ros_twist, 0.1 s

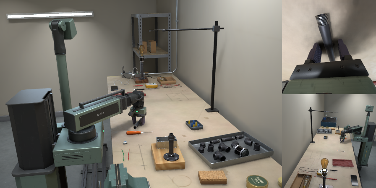R 379 305 15, 0 0 -100, -91 41 0, 50. Base. Camera 238 -1284 705, 10 95 -30, 99 -11 -3

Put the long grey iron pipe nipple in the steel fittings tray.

twist: {linear: {x: 0.000, y: 0.000, z: 0.000}, angular: {x: 0.00, y: 0.00, z: 0.00}}
gripper: {position: 0.010}
cmd_vel: {linear: {x: 0.000, y: 0.000}, angular: {z: 0.00}}
